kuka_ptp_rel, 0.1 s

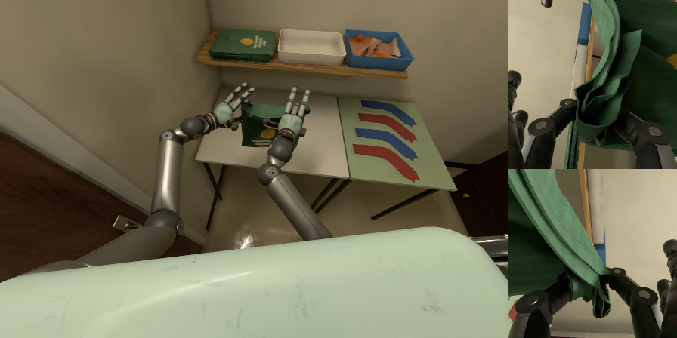R joints 7 1 -30 106 61 -19 -18, 646 -229 1190, 89 -45 -8, 7 -2 100, 1, tips 0 -11 146, 23 78 145, 0 7 148, -23 78 145. L joints 26 -2 0 79 -62 -14 19, 683 -49 1189, 49 -87 -10, -15 2 -99, 2, tips 0 13 146, 23 -78 145, 0 -6 148, -23 -78 145. Torso joints 942. Base. Head -6 59. Camera 122 -7 1653, 51 -6 -86, -11 -99 0

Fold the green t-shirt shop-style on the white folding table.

R: PTP_REL {A1 0.38, A2 0.57, A3 0.45, A4 -0.32, A5 -1.32, A6 -0.70, A7 0.91}
R: GRIP(0.0)
L: PTP_REL {A1 0.36, A2 -0.32, A3 0.02, A4 0.24, A5 0.19, A6 -1.69, A7 2.33}
L: GRIP(0.0)
